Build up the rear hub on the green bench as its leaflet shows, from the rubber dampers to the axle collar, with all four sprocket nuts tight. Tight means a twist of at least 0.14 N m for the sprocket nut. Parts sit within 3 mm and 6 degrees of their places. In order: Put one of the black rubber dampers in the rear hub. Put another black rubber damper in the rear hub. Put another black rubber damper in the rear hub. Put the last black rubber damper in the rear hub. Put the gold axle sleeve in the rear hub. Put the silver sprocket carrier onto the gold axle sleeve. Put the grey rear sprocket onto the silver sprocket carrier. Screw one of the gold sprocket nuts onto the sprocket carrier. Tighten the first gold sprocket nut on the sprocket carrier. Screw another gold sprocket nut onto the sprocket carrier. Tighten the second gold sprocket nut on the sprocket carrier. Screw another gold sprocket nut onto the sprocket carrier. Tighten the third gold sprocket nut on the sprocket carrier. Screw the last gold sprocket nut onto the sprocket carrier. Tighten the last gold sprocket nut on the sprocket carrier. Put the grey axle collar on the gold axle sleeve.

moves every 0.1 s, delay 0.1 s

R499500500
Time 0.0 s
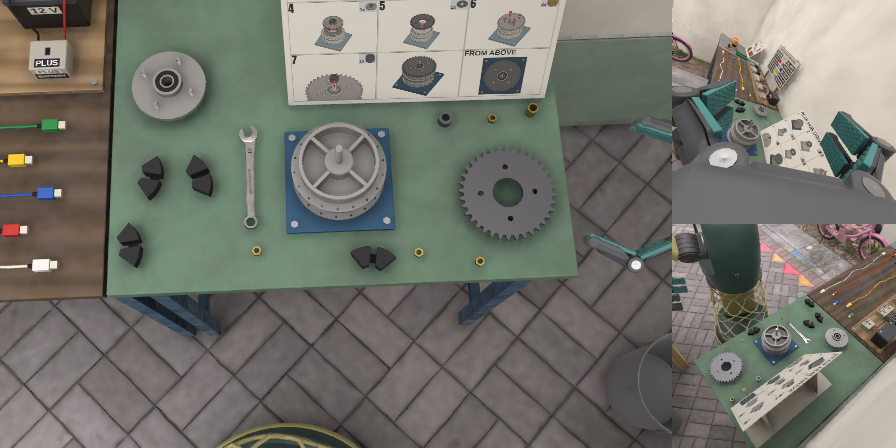C575 R568672309409507541536465587112e652685170

R495502501499501500500
R490504502499503500496
R479510504497507500500
R468516506495511501496
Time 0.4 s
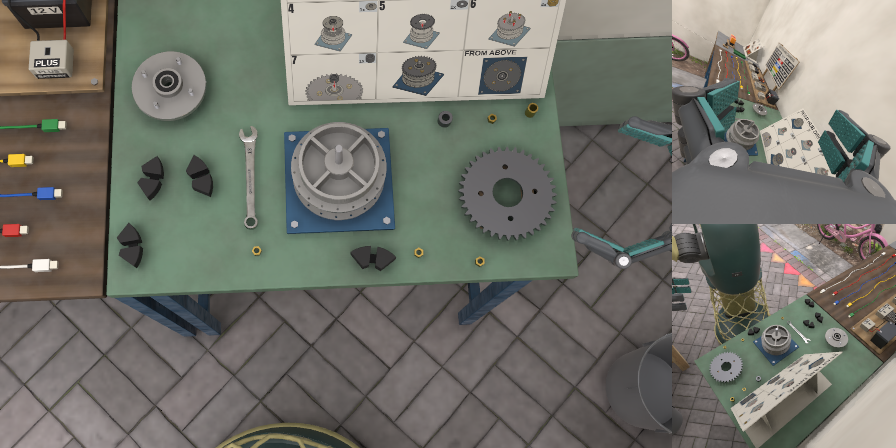C575 R565674309410507544539467586108e652684170

R458521508494515502500
R452525510493517501496
R449527510492518501500
R448527510492518502496
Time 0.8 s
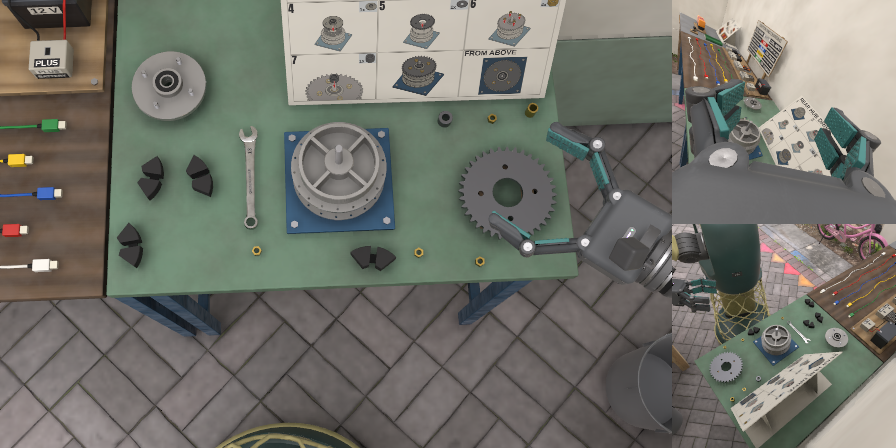C575 R547683313422511562558476578099e650679172

R449528510492518502500
R450528510492518501496
R449528510491518501500e473457553
R449527510492518502496e468461564
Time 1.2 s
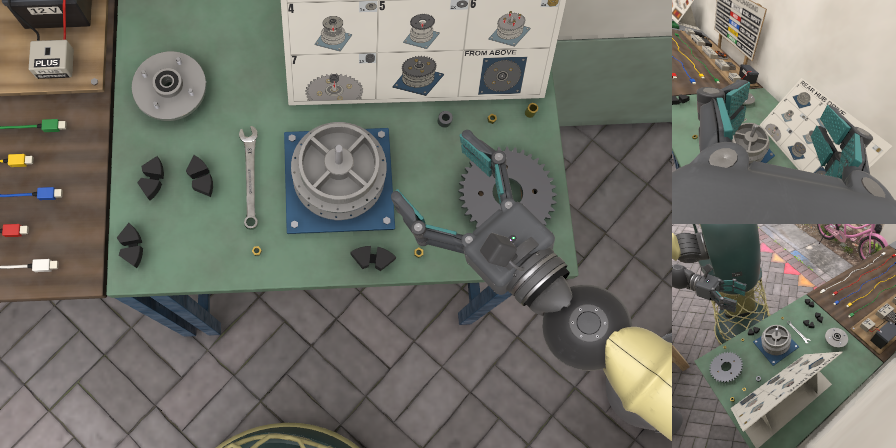C575 R522697318443519580580488559090e641660193

R450526510493518501500e468474573
R455525509493516501500e465481573
R457525508493515502496e463491576
R456523508493515501500e463508583
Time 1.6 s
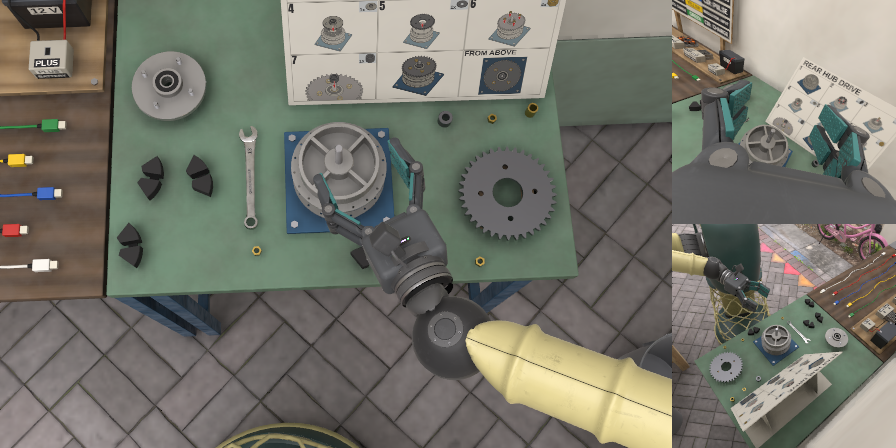C575 R504706322462526589591494541083e630652216

R455525509493516501496e459522590
R457524509494515502500e456530587
R458522508494514502500e448525576
R459521507494514501496e442518566
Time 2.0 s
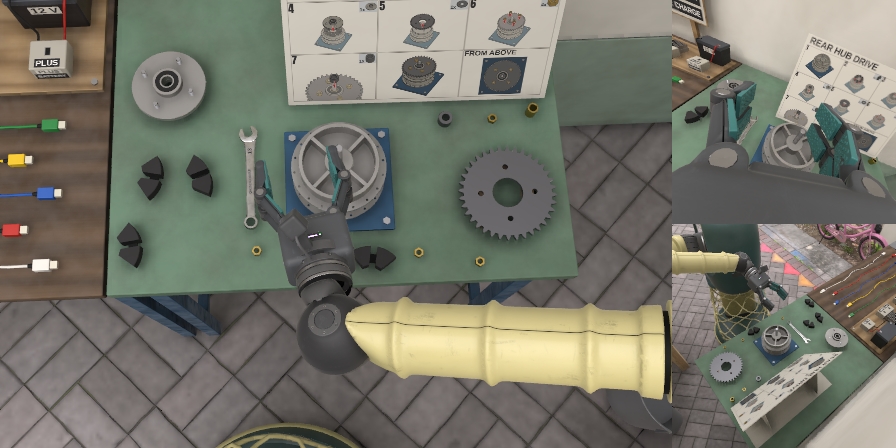C575 R485717326482536592598500519078e612659253

R458522507494515501500e435512558
R458523509494515501496
R456524508494515501500
R454524508493516502496
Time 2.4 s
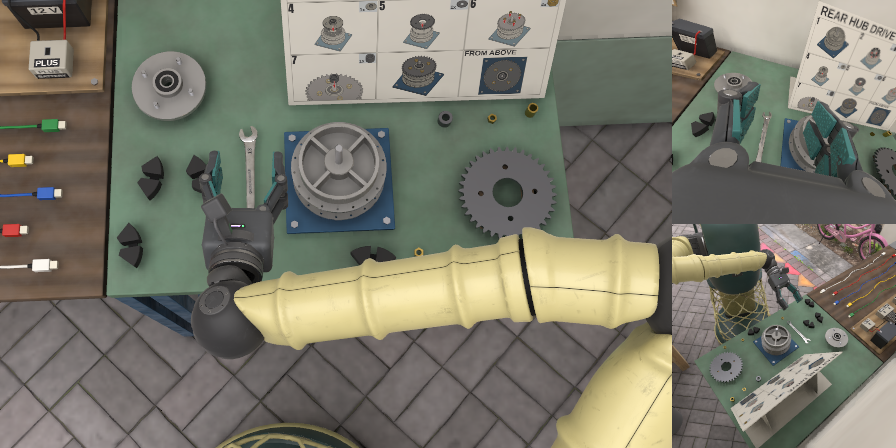C575 R464728329505545589600502494069e576665283

R452526509493517502500
R451527509492517501496
R450527508492517501500e425516522
R451526508493517502496e424503510
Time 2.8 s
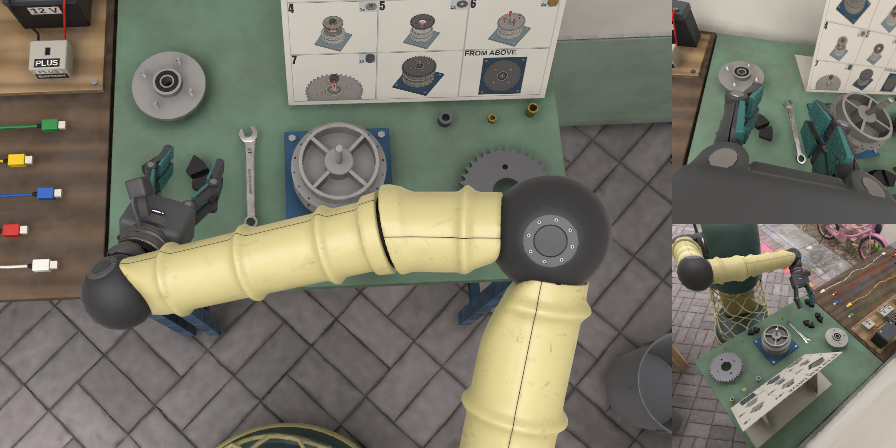C575 R445739333523555580596502471061e551671294

R454524508493516502500e431507506
R459521506494514501500e442511504
R471516505496510501500e458508501
R483509503498505501500e477506500
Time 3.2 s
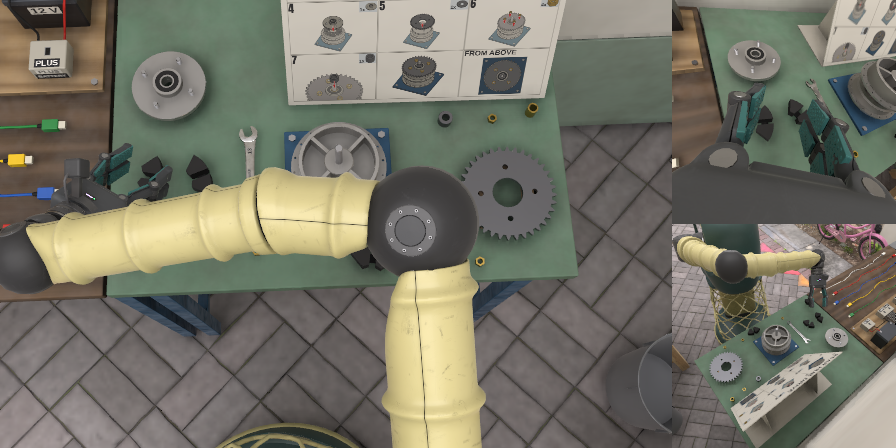C575 R426749336540563567586500448057e520675297

R492503501499502501500e491505501
Re499502501
hold
hold
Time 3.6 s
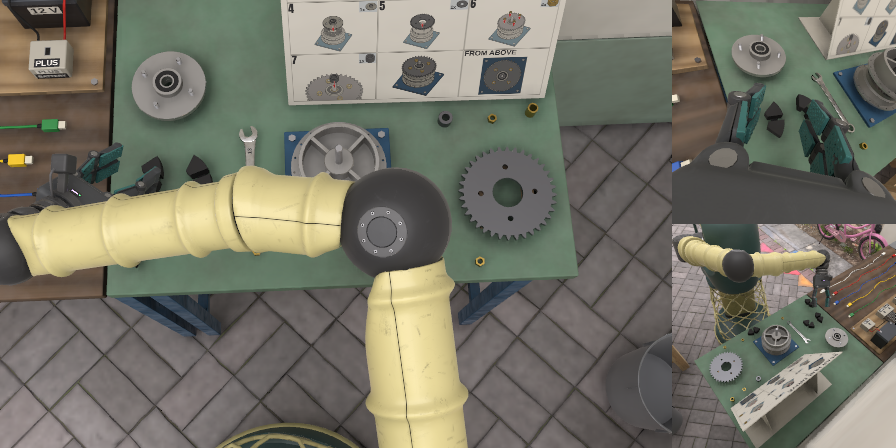C575 R423751336542564564584500446057e513677298

hold
hold
hold
R502508502500500500494
R503516504500500500487
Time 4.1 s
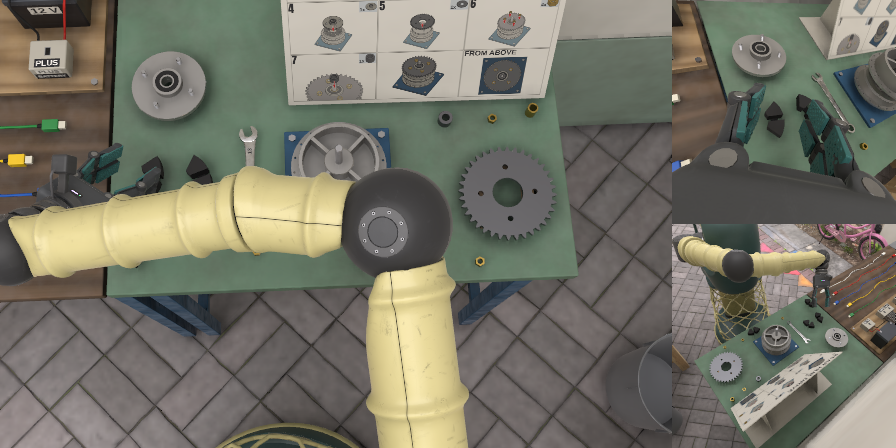C575 R423752337542564565584500446057e514677298

R504521505
R504522505
R502520503
R500515501499500501500
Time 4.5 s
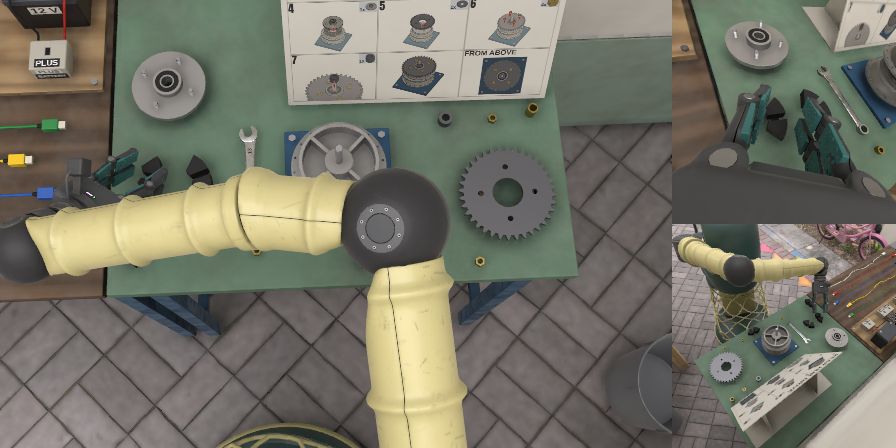C575 R425760339542564565584500446044e514681299

R500508500
hold
R500500499
R500500499500499500460
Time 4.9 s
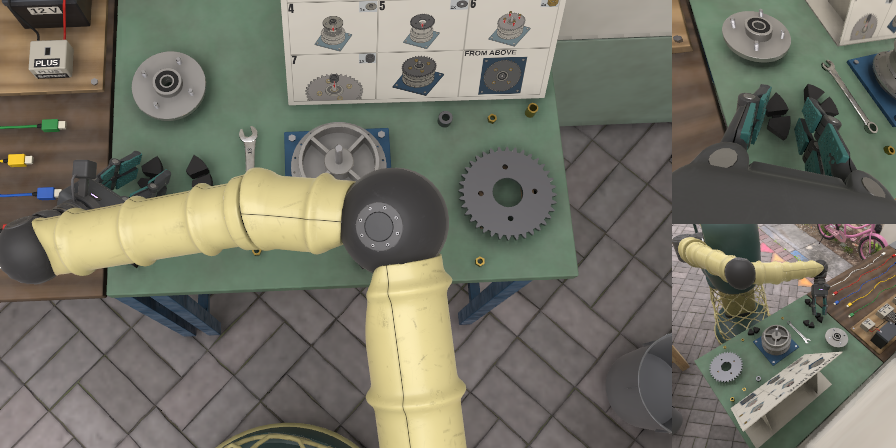C575 R425763339541565564584500446044e514684300

R500500500500500500460
R500500500500500500461
R500500500
hold
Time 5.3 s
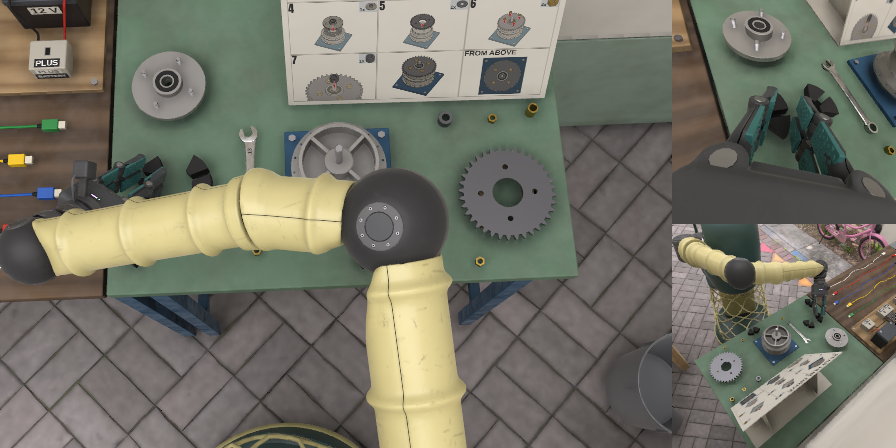C575 R425763339541565564584500446028e514684300

hold
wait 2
R500493500
R500484500
R502472500
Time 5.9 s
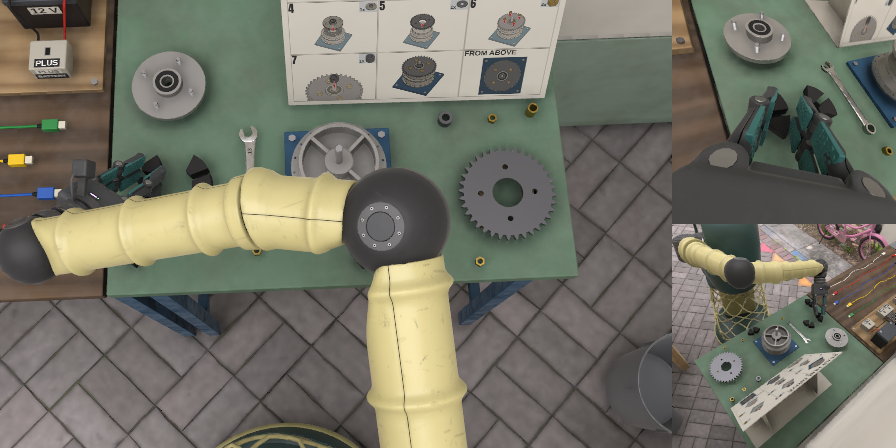C575 R425760339541565564584500446027e514682300

R506464499
R516466499500499500500
R528472499501498500500
R541477499500497500500
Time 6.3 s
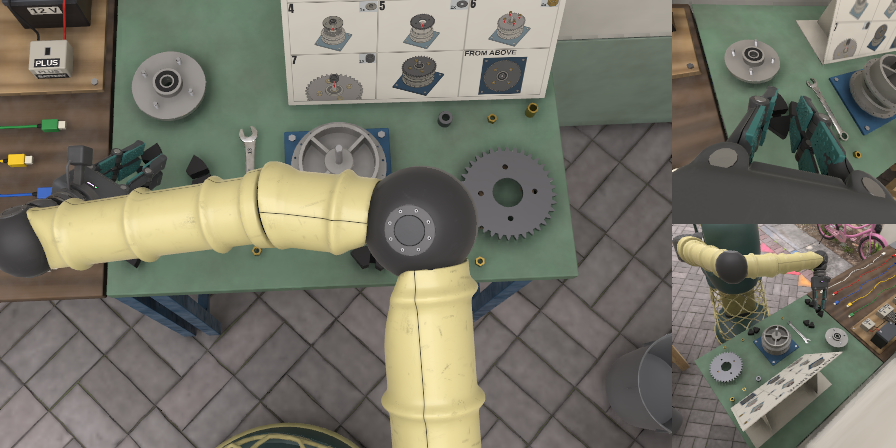C575 R432746339540564565585501448027e524673297

R550479499500497499500
R555480499500497499500
R556480498500497500500
R555480498499497500500
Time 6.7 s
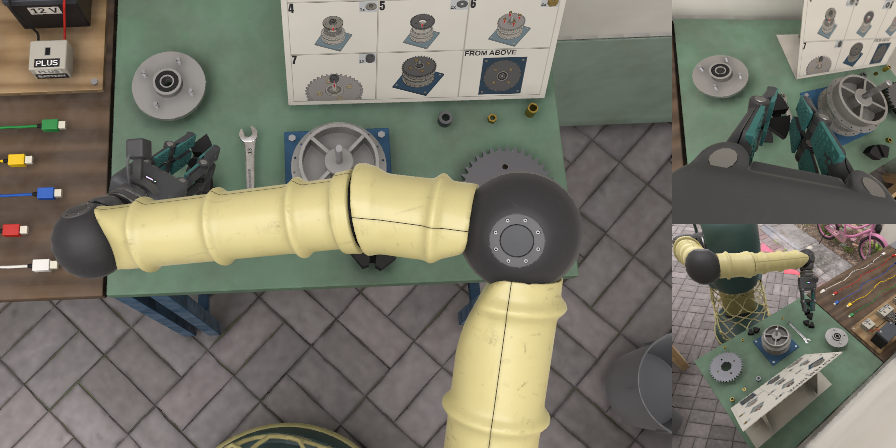C575 R455737338536564568588501453027e550666292

R556479498499497500500
R556479499500497500500
R556479499500497499500
R555480498500496499500
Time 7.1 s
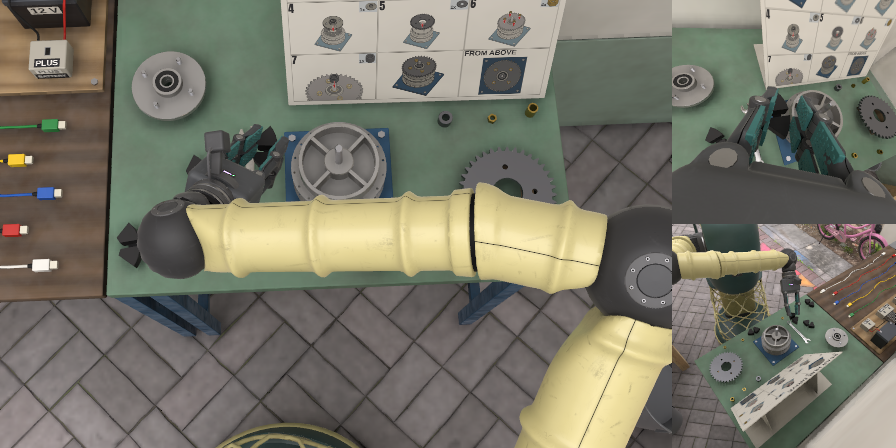C575 R480728337532564569591500458027e577661280

R555480498500496500500
R554481498500497500500
R550485499500497500500e551506466
R539498499500498500500
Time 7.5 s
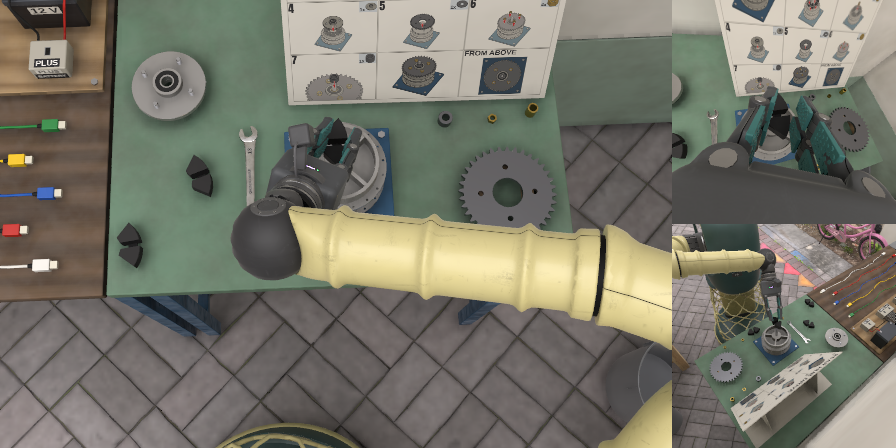C575 R501721337528564571593500462027e596660268

R528513500500499499500
R514529500500499499500
R505538500
R501532500
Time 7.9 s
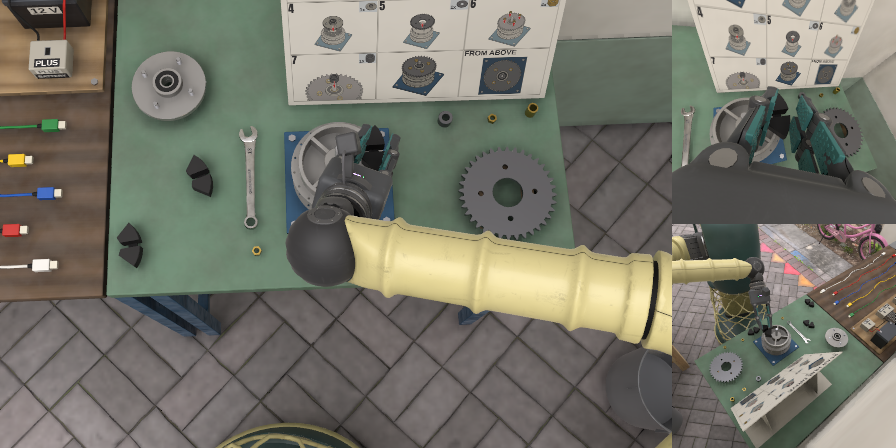C575 R512731337527564572594500465027e609668263

R499520500
R499508500
R499503500
hold
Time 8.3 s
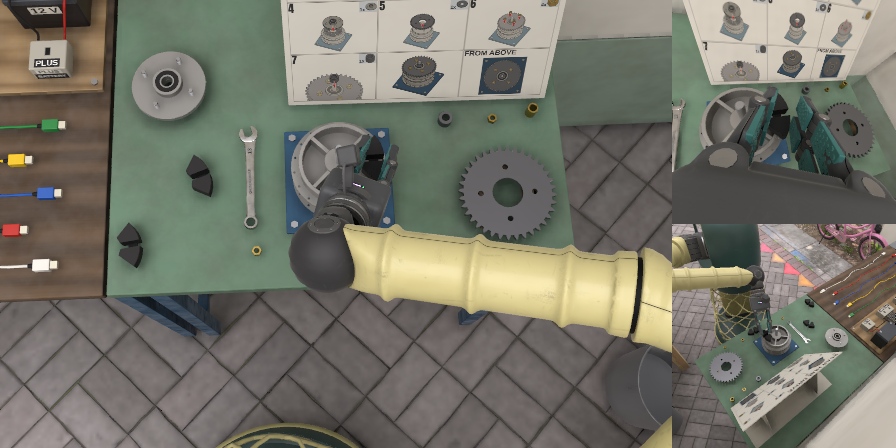C575 R512736337527564572594500465027e609670264

hold
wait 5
R496503503
R493506506499500501500
R492508507
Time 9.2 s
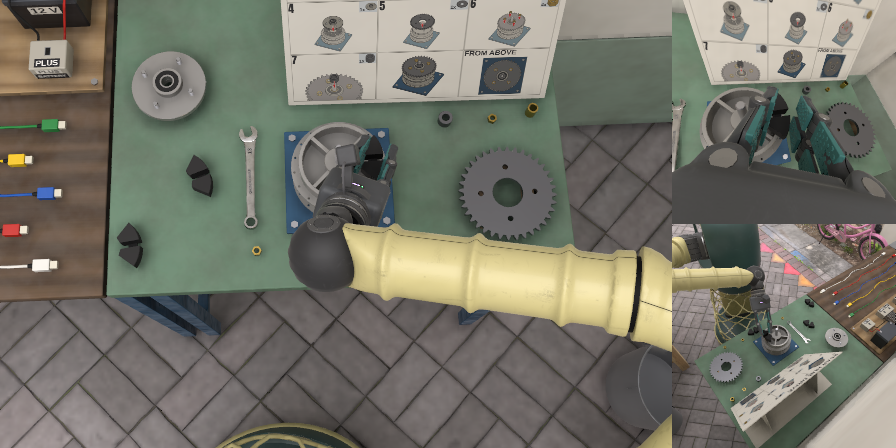C575 R511737338527565571594500465027e607671266

R494507505
R497507502
R499509500
R500509500e502508503
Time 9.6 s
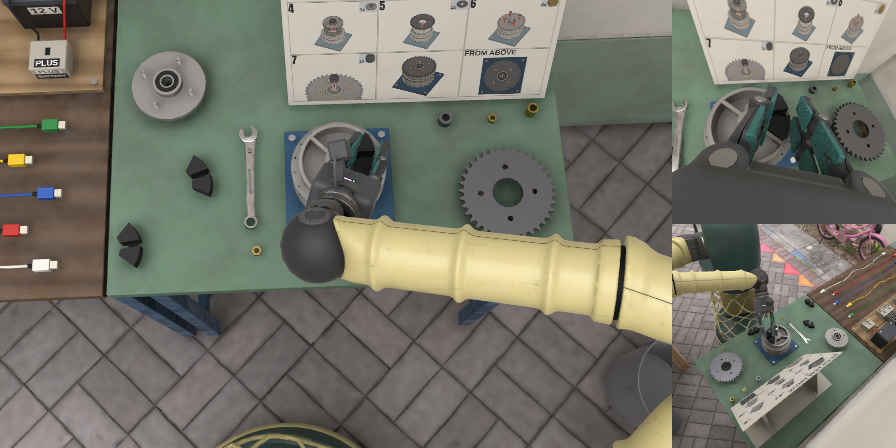C575 R509740339527565571593500465027e606672268

R500508500
R500505500
hold
hold
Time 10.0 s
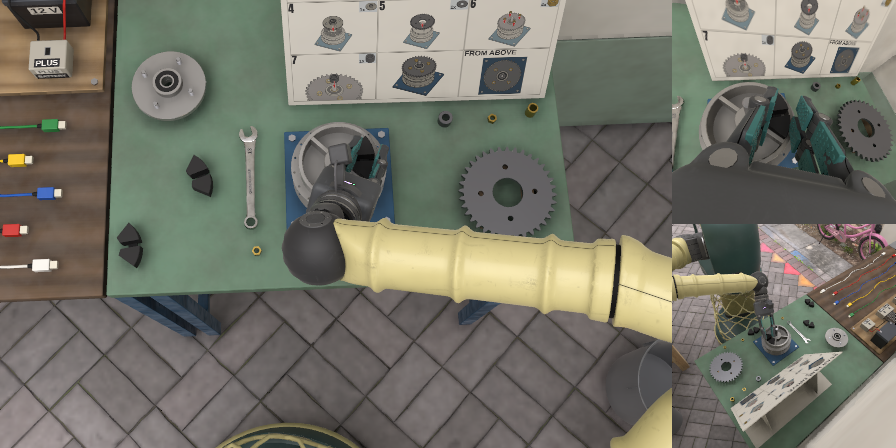C575 R509744339527565571594500465027e606675269

hold
R500499499500500500510
R501499499500500500506
R501495499
R501492500
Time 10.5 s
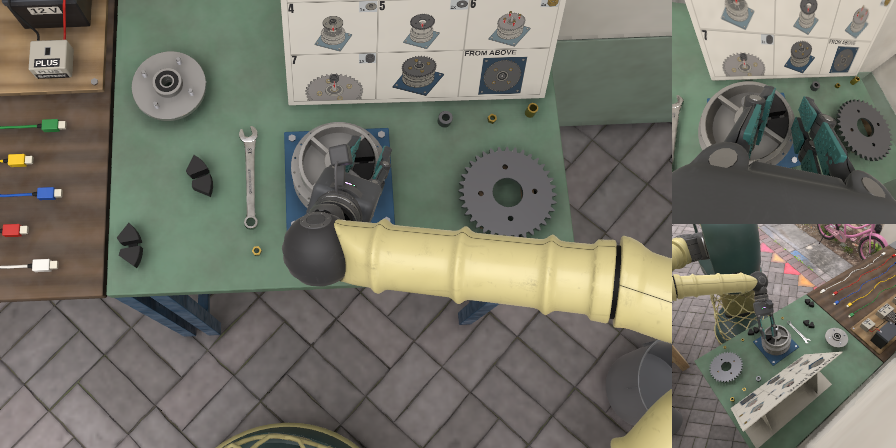C575 R509744339527565571593501464037e607675269

R506494499
R511498497
R509504497
R504508499
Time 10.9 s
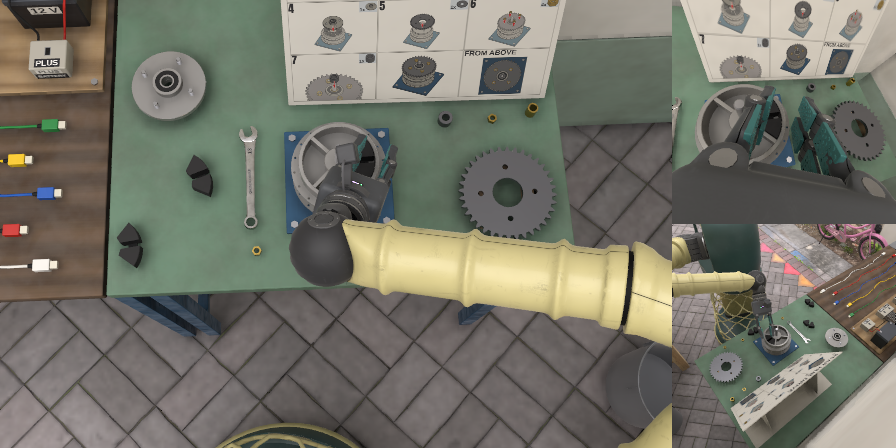C575 R513742338526565571594501465034e610674266

R500508500
R500506500
hold
hold
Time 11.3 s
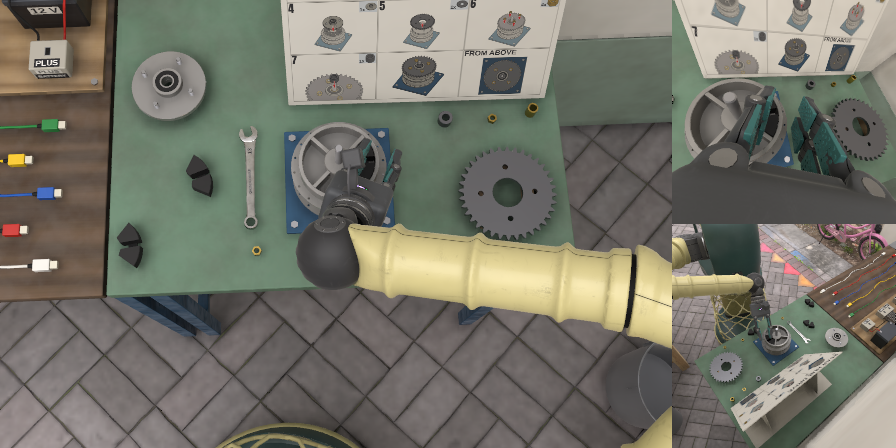C575 R513744338526565571594501465034e610676266

R500497499
R501493497499498499503
R502495494496493500500
R502500490493487500505
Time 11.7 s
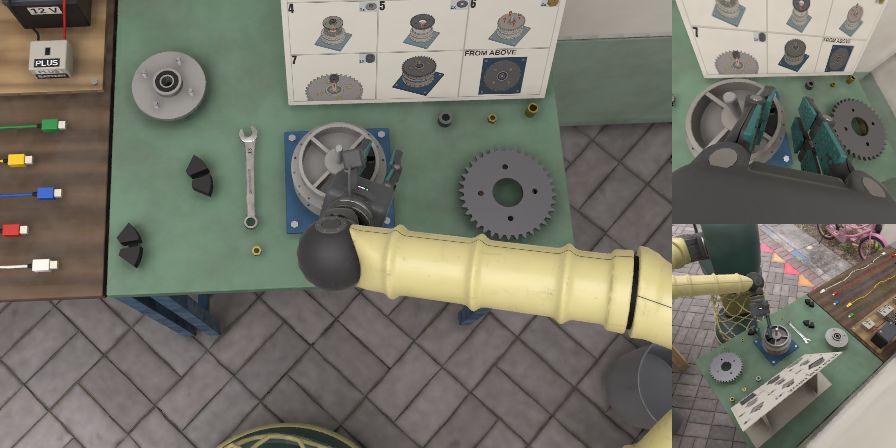C575 R513743338526565571594500466034e610675265

R503505485490481500500
R503507481488476500504
R503506480487473501500e534514466
R504509477486472501503e531517468
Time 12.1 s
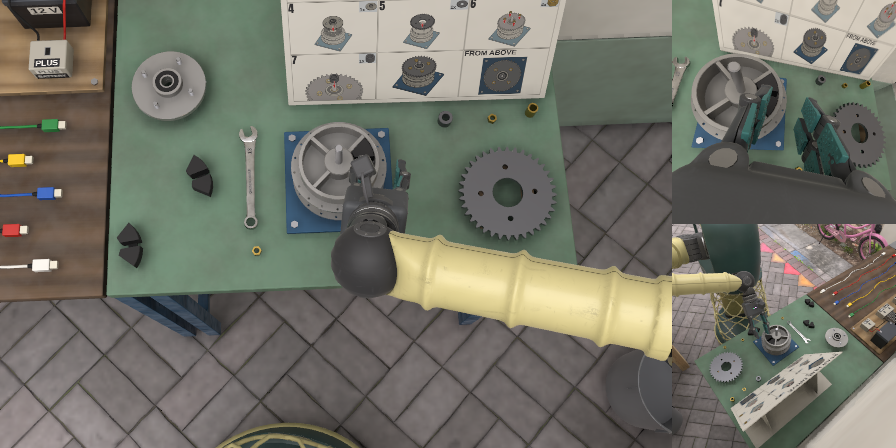C575 R514744332507575566600497492043e621676255

R505509479490472501500e528517469
R503507480494472502503e528519469
R503506479500472504500e530526465
R504505480505472507503e531531460
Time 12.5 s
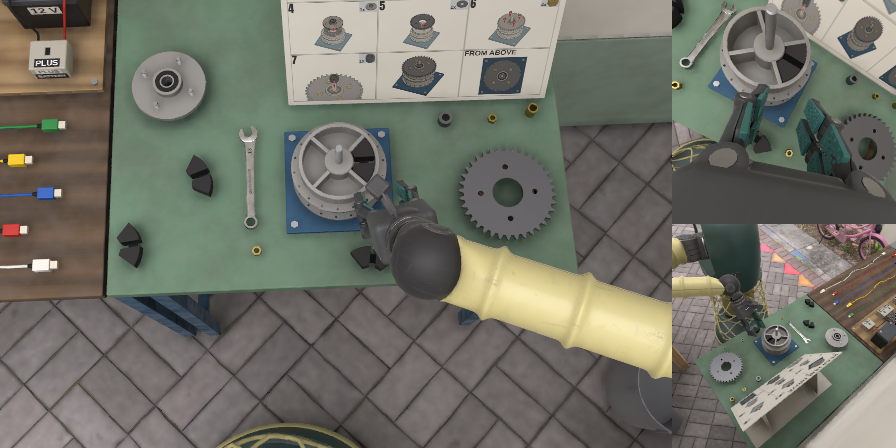C575 R516748323482584551594500534049e634684241

R504506480508473509500e531536457
R503506480510473509503e527537458
R503506481510474509500
R503505483509476508500
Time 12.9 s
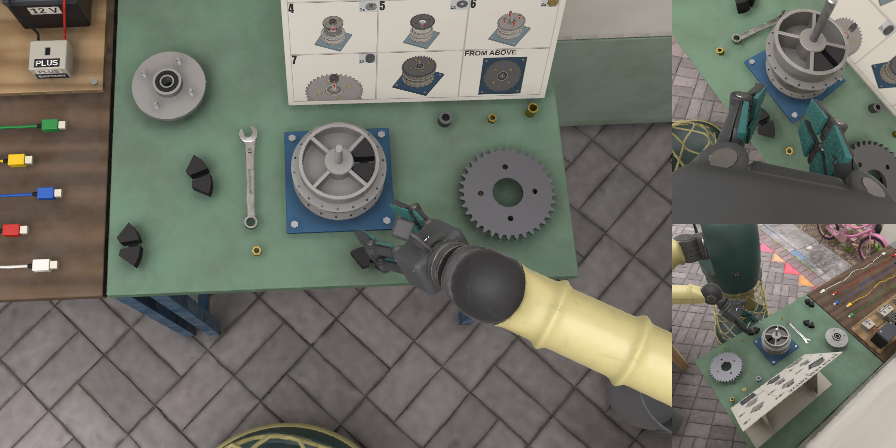C575 R518751313449573545568503573055e649701220

R503503488507483506500
R501502493505489504500
R499501496
hold
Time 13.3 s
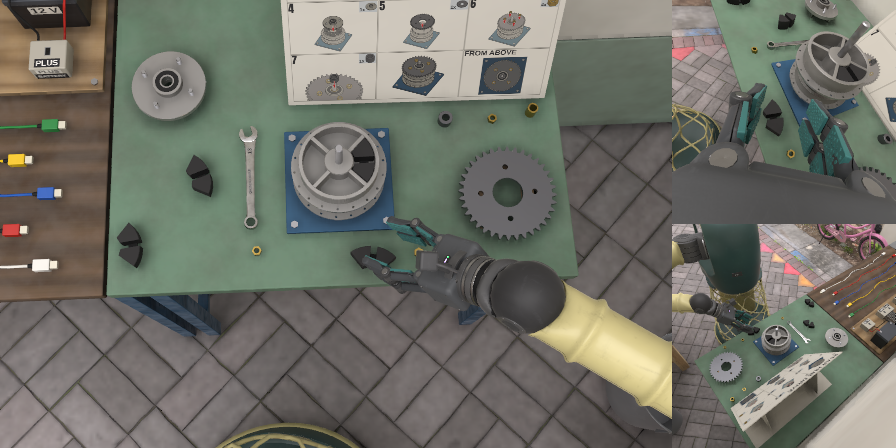C575 R519752308435565539551500586055e652708213

R499500500500500501500
hold
hold
R500500500
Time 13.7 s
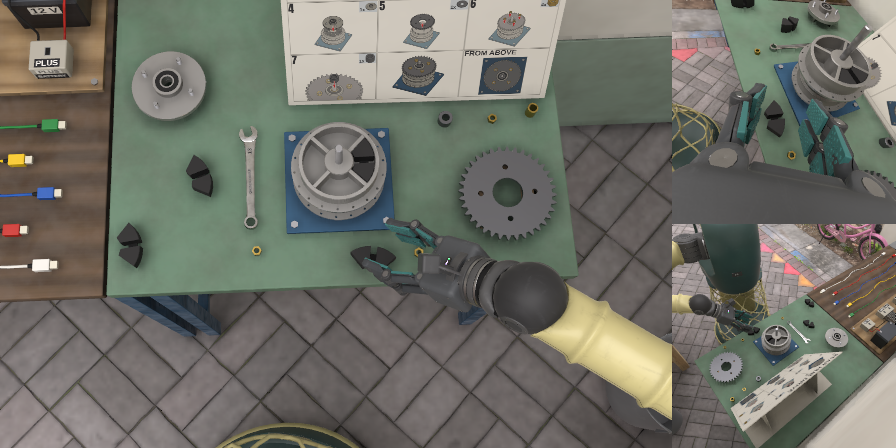C575 R519752308433564538550500587055e652708213

hold
hold
R497507501500499500496
R495514502500499500489
R494519504
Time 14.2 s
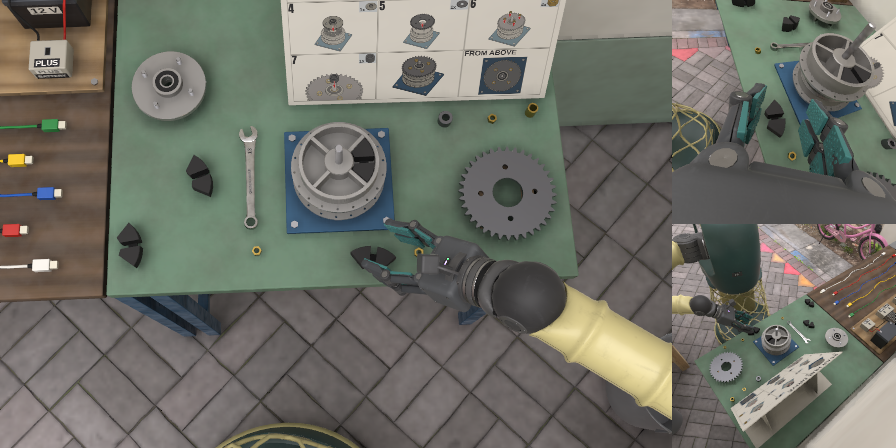C575 R518754308433564538549500587052e652709213

R494521504500500499500
R496519502
R499514500
R500507500
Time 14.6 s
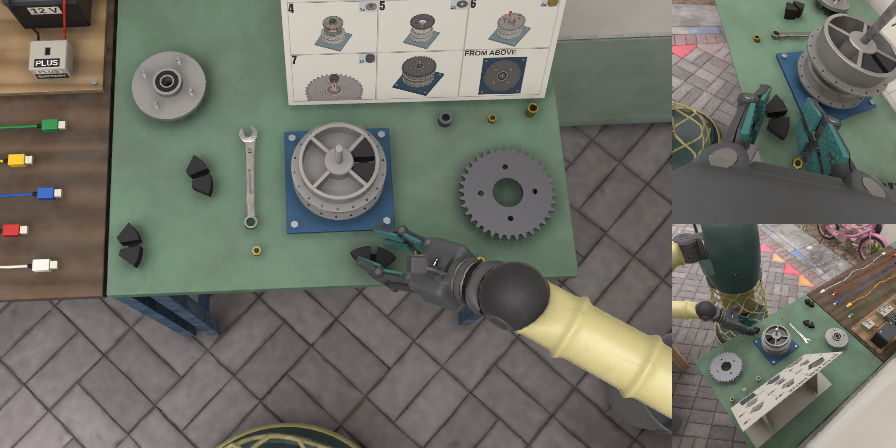C575 R516763309433564538549500587044e651712217

R500502500
hold
R499500500500500500460
R499500500500500500460
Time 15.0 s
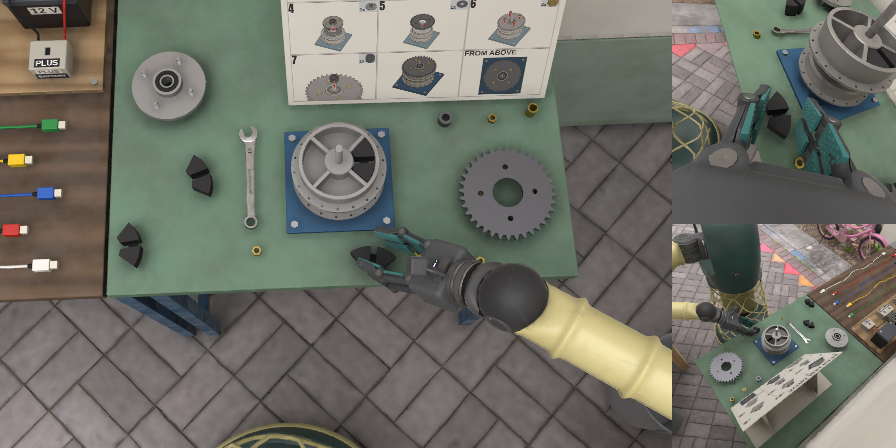C575 R516764309433564538549500587044e651712217

R500500500500500500460
R500500500500500500470
hold
hold
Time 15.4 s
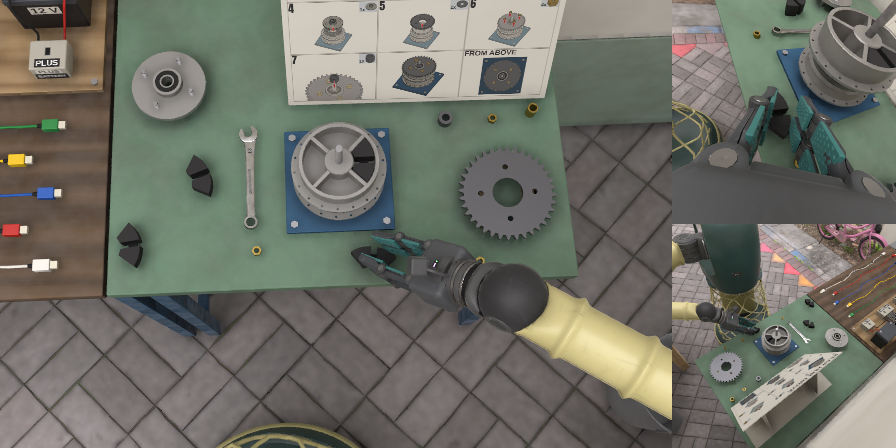C575 R516764309433564538549500587028e651712217

R499493500
R499485500e501497498
R499472500e501493497
R500461500
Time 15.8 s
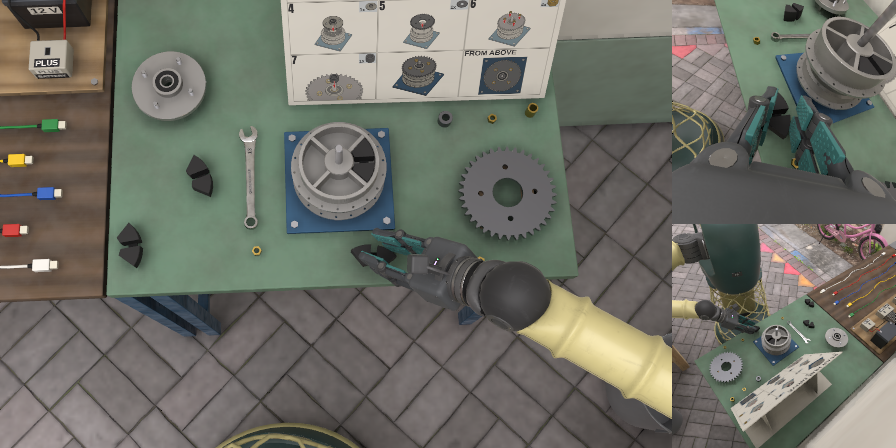C575 R516759309433564538549500587027e651711217

R499452501
R498449504
R496453513500498500500
R493461524500497500500
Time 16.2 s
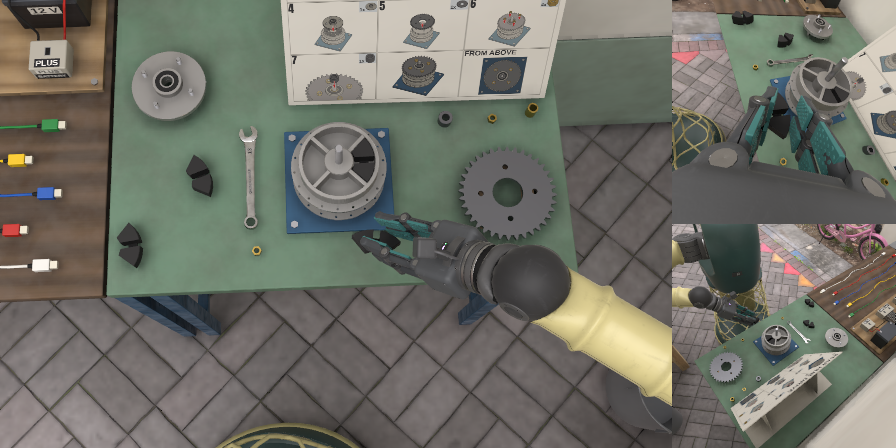C575 R516738311433564538549500587027e651703216

R490471537500496500500
R488477545500496501500
R487481550500495501500e480499543
R487482551501495500500e477502545
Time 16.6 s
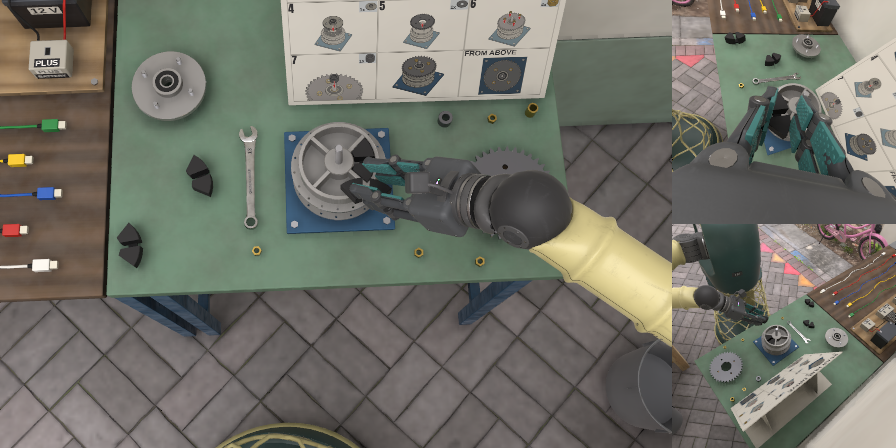C575 R511725331430565531542501591027e642698234

R487485549501496500500
R487489545501496500500
R490503535501497500500
R494518523
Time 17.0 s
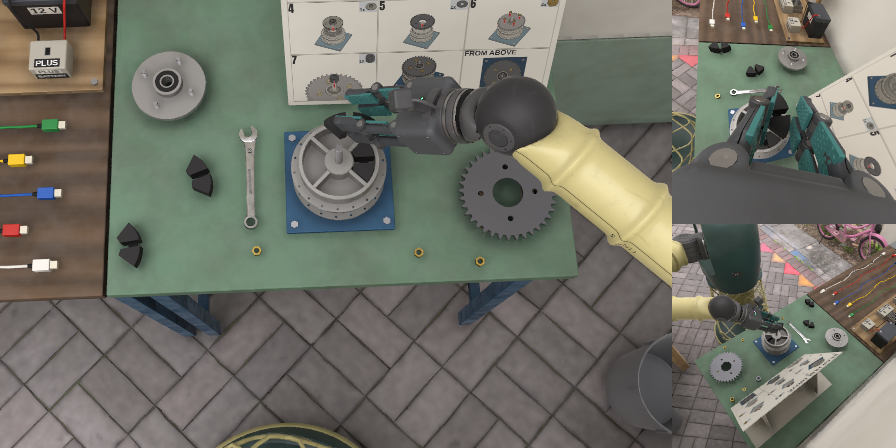C575 R506720348429565527536500593027e634698248

R498531511501500500500
R500537503500500500500
R500530500
R500519500
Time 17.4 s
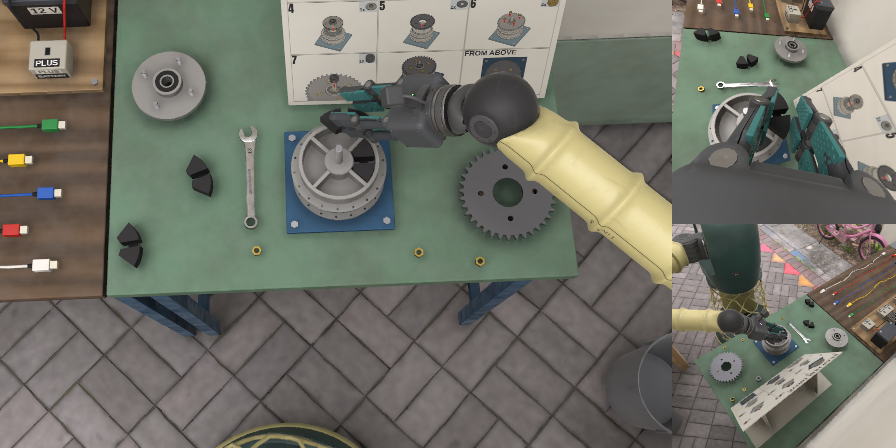C575 R505734353428564526535500594027e632704253

R500508500
hold
hold
R499500499
hold
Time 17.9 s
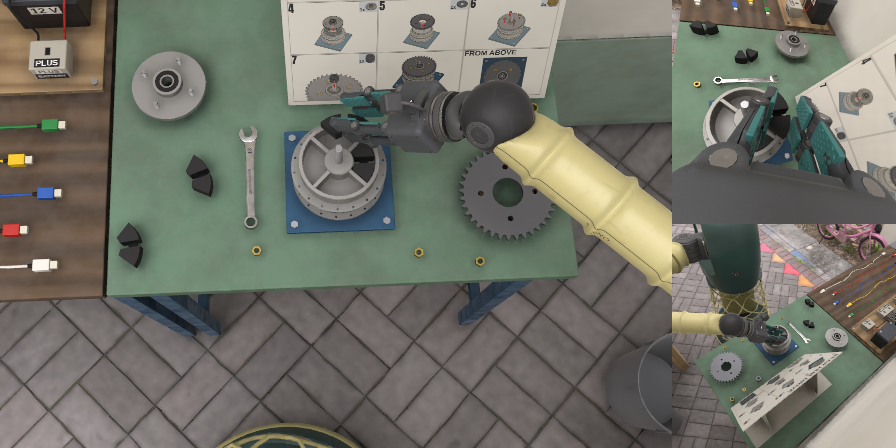C575 R505737353428565527535500594027e632706253

hold
R500500500
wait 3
R496503498
R493506495501499500500
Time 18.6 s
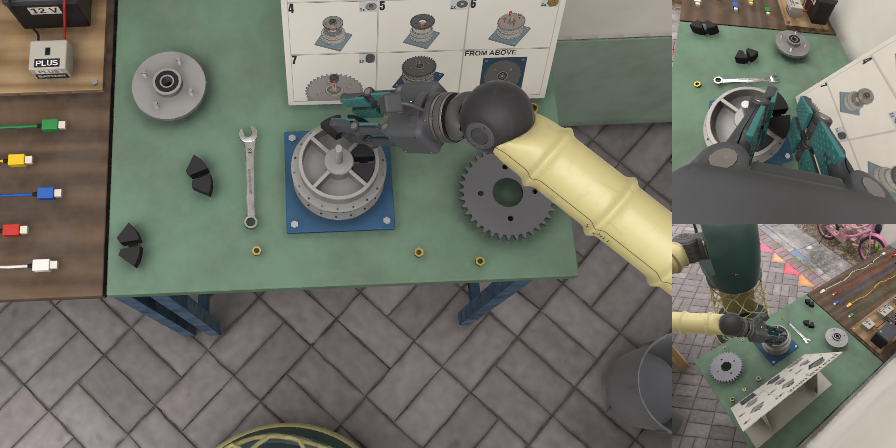C575 R505737353428565527535500594027e632706253

R494507496
R496506498
R498507499
R499509499
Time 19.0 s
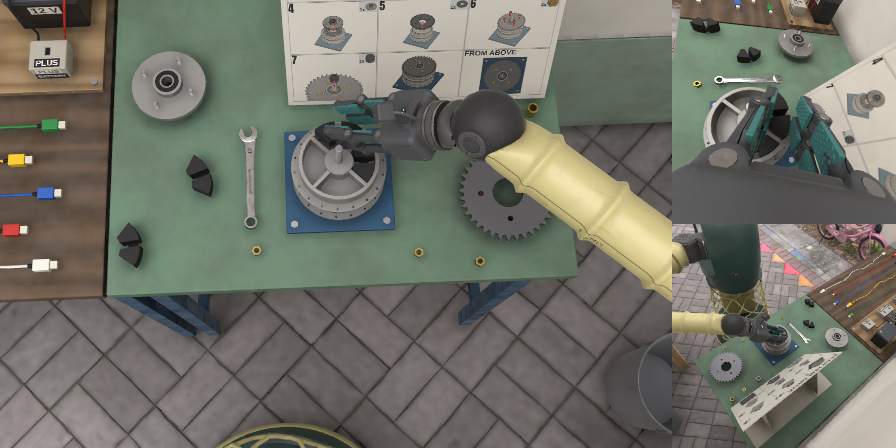C575 R503740351428564527534499594027e632707254

R500508500
R500507500
R500504500
hold
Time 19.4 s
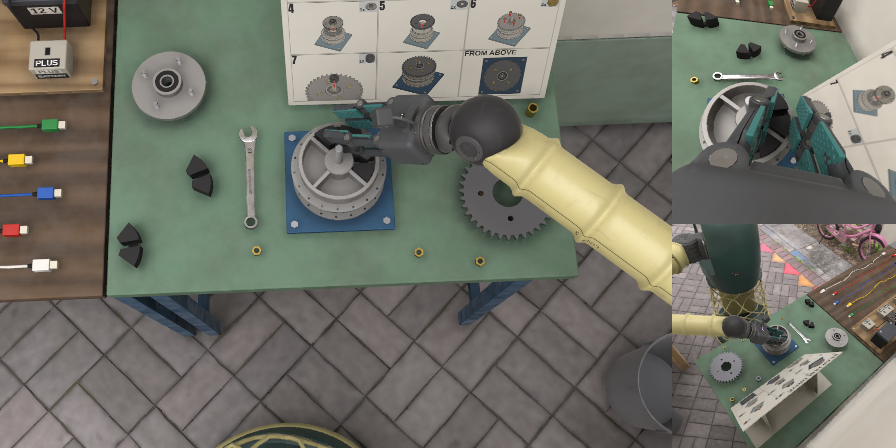C575 R503744351428564527534499594027e632709254

hold
R500500501500500500510
R500499501500500500506
R500495501
R500492501
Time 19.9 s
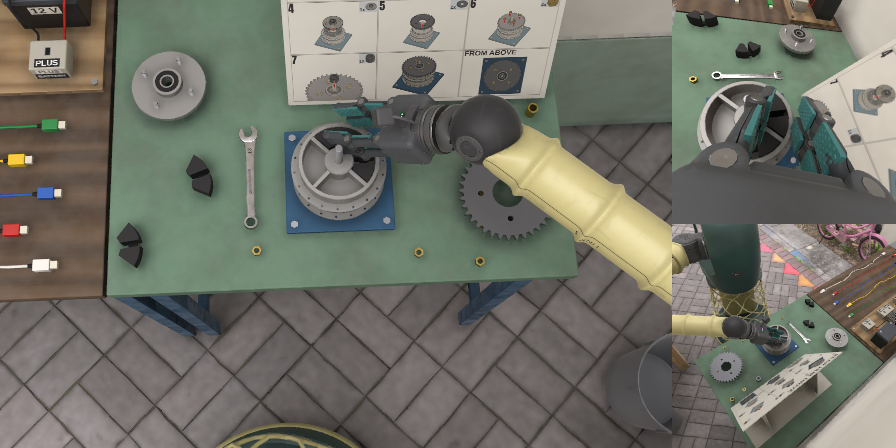C575 R503744352428564527534499594034e632709254

R501494506
R502498511
R502503510
R501507505
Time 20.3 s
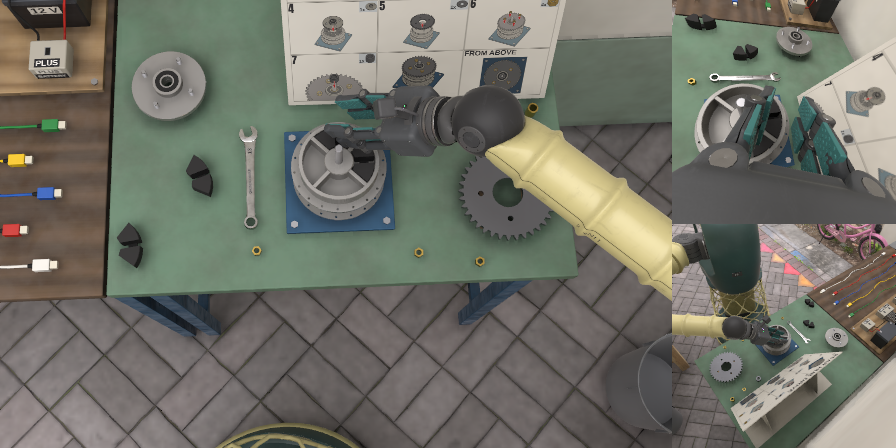C575 R503742354428564526534500594034e631709255

R500507501
R499506500
hold
hold
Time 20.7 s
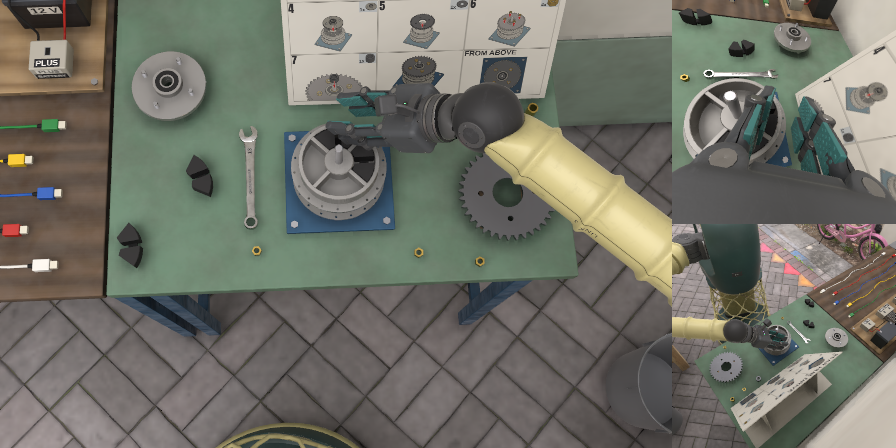C575 R504745355428564527534499594034e631710256

hold
R501494500
R501485501
R502471501
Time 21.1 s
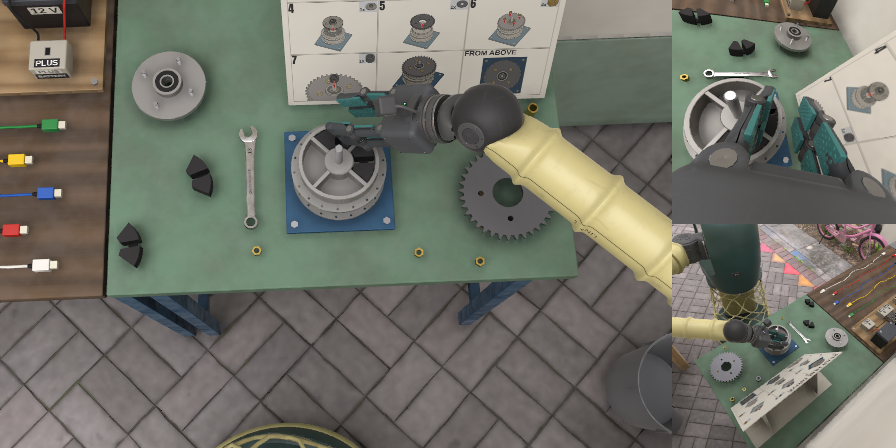C575 R504744355428564527534499594034e631710256

R501461501500501500503
R495463500500502500503
R485474498500503500506
R470493495500506500500
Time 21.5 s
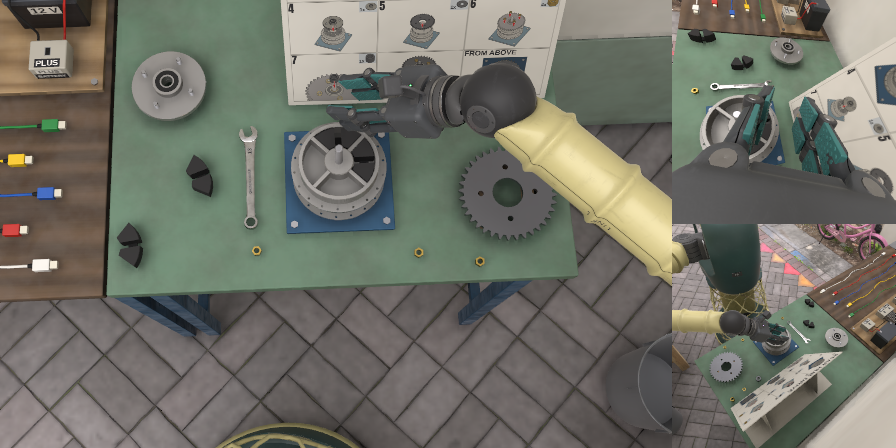C575 R503728356429564528536499593039e629701256

R458510493500508500504
R451520490500509500500
R448524489500510500504
R448525488500510500500e467466521
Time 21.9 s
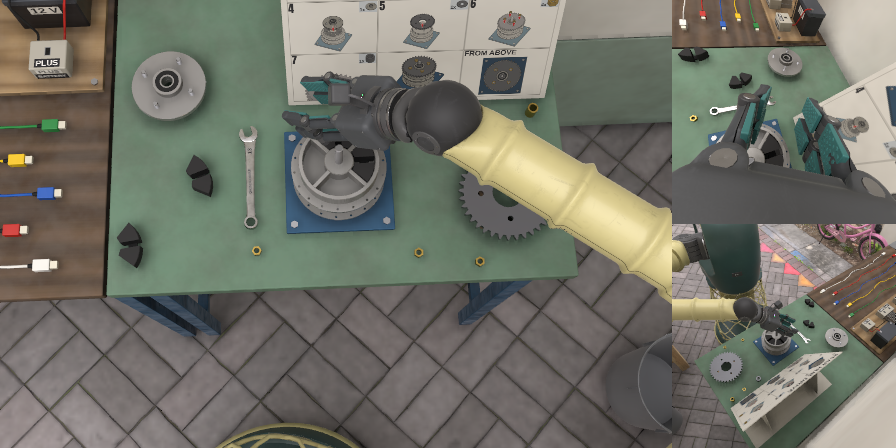C575 R487731353432564535546500589044e623693261

R448525488500510500504e462469524
R449525489500510500500e459478527
R450524489500510500503e461494530
R453523489500509501500
